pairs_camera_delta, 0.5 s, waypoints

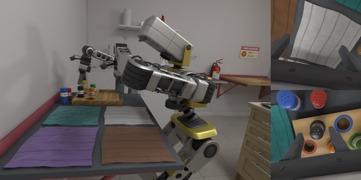R -365 -56 1044, -31 93 18, -20 -25 95, 56. L -82 13 798, -7 97 25, -26 -25 93, 110. Base. Camera 363, 6 -97 -25

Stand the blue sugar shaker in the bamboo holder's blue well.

R: position x=-33 y=+1 z=-32 rotation rx=-0.1 ry=-0.1 rz=+0.4 grip=+3
